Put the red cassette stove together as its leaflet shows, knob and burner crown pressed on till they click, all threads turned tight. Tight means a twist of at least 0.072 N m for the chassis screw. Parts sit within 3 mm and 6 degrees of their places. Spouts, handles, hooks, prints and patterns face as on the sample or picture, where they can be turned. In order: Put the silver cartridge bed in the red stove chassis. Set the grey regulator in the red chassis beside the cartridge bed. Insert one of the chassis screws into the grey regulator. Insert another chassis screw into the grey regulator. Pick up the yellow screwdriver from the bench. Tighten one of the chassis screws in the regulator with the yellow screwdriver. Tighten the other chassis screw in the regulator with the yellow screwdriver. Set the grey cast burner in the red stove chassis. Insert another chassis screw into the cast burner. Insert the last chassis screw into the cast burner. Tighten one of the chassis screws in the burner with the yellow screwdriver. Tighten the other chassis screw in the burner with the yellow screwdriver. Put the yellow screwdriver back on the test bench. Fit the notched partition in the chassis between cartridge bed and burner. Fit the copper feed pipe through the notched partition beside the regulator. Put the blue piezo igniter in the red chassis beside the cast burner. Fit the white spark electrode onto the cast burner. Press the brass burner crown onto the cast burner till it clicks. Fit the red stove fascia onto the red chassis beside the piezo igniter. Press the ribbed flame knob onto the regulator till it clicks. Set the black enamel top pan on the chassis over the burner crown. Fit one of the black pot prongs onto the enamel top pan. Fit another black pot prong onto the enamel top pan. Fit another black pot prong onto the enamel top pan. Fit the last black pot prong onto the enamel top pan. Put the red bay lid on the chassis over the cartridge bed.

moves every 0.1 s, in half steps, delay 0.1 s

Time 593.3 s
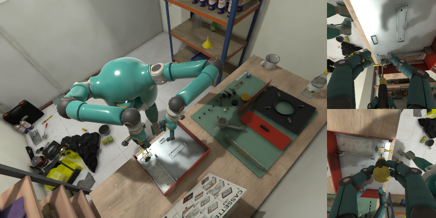C556 R448690328496600495412499547022t500479645i512517645m488519646e379638349 L476707345468593483543498410046t500532645i512469647m488469646e545658411

R503500501502392499500
R503498501502392499500
R501500502502394499500
R501500502500392500500
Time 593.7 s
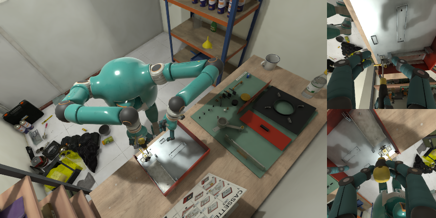C556 R448690328501600494405499469022t500479645i512517645m488519646e376641346 L476707345468593483543498410046t500532645i512469647m488469646e545658411

R501500502500392500500
R501500502502392499500
R501500502502392499500e496518489
R499500503502392499500
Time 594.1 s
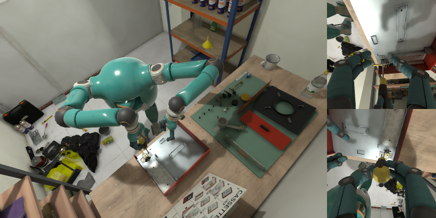C556 R449690328505600496458499409022t500479645i512517645m488519646e375646343 L476707345468593483543498410046t500532645i512469647m488469646e545658411

R499498503502394499500
R498500501500400500500
R500500500500438500500
R501500502500478500500
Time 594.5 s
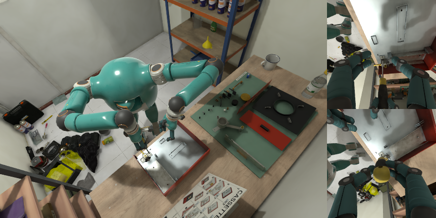C556 R448690329506600501531499405022t500479645i512517645m488519646e375650341 L476707345468593483543498410046t500532645i512469647m488469646e545658411

Rt500534482i500471486m500473488
Rt500529486i500476489m500477490
Rt500526489i500478491m500480492
hold
Rt500526488
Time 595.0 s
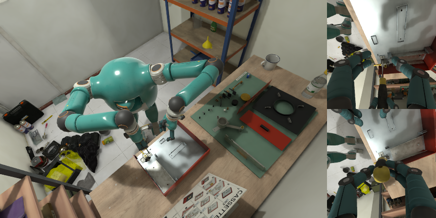C556 R448690329506600501534499406023t500478645i512517646m488519646e375650341 L476707345468593483543498410046t500532645i512469647m488469646e545658411

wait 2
R501500502501500502500
R503502503
R503508501
R500512500
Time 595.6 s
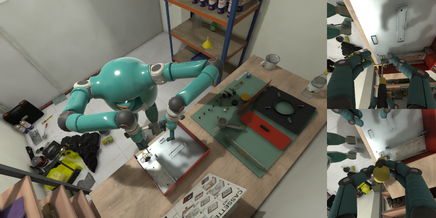C556 R449690329505600501534499406023t500478645i512517646m488519646e375650342 L476707345468593483543498410046t500532645i512469647m488469646e545658411

R500512500500506500500
R500508500500514500500
R500504500500524500500
R500502500500540500500e497486505
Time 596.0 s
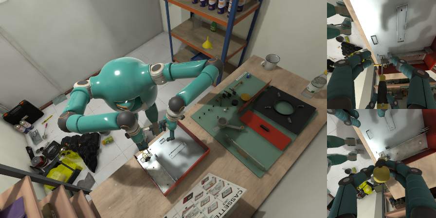C556 R449692329505600500524499403023t500478645i512517646m488519646e375651341 L476707345468593483543498410046t500532645i512469647m488469646e545658411

R500500500500568500500
R500500500498592501500
R501500497498604501500t500529487i500477490m500478491
R499500498500606500500t500532483i500474487m500475489
